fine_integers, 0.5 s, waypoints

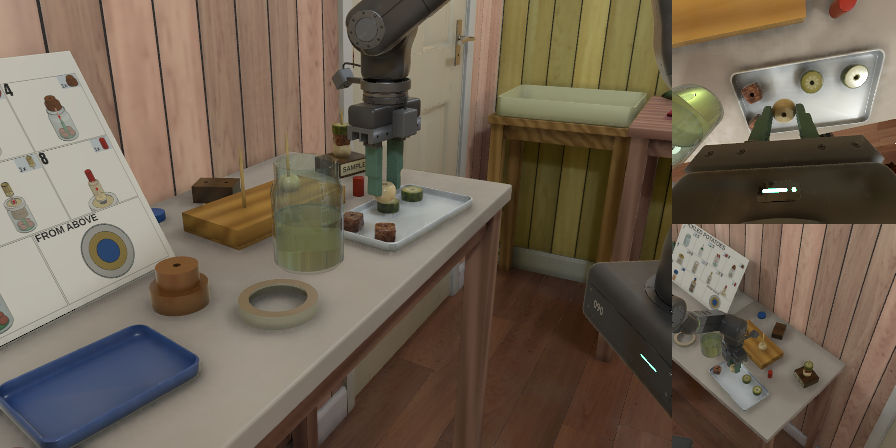R 445 -220 65, 0 0 -100, -71 -71 0, 34. Camera 551 628 340, -4 -93 -37, -100 5 -2
44463,-21987,6510,-29013,12029,1,3354

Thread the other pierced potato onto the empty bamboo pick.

53095,-22763,13578,-29011,12024,21,2991
